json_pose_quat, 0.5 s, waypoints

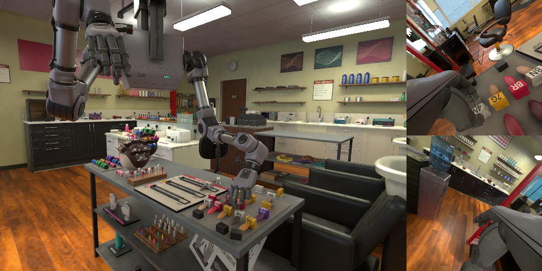R 541 -209 504, 6 12 -99, 100 3 7, 96, tips 15 -12 123, 26 105 124, 5 106 125, -16 106 122, -40 102 103. L 461 220 65, -1 0 -100, -39 92 0, 32, tips 15 -23 125, 23 -70 126, 5 -70 125, -11 -40 66, -27 -38 59. Base. Camera 1115 -271 431, -88 45 -13, 45 89 1
{"right": {"position": [0.541, -0.209, 0.504], "rotation": [0.018, -0.695, -0.716, -0.066], "gripper": 0.096, "thumb": [0.015, -0.012, 0.123], "index": [0.026, 0.105, 0.124], "middle": [0.005, 0.106, 0.125], "ring": [-0.016, 0.106, 0.122], "little": [-0.040, 0.102, 0.103]}, "left": {"position": [0.461, 0.220, 0.065], "rotation": [0.003, 0.199, -0.980, 0.002], "gripper": 0.032, "thumb": [0.015, -0.023, 0.125], "index": [0.023, -0.070, 0.126], "middle": [0.005, -0.070, 0.125], "ring": [-0.011, -0.040, 0.066], "little": [-0.027, -0.038, 0.059]}, "base": [0.000, 0.000, 0.000]}

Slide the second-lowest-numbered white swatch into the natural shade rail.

{"right": {"rotation": [0.018, -0.694, -0.717, -0.063]}, "left": {"position": [0.473, 0.218, 0.055], "rotation": [0.001, 0.201, -0.980, 0.001], "thumb": [0.015, -0.024, 0.125], "little": [-0.027, -0.037, 0.059]}, "base": [-0.001, 0.000, 0.000]}
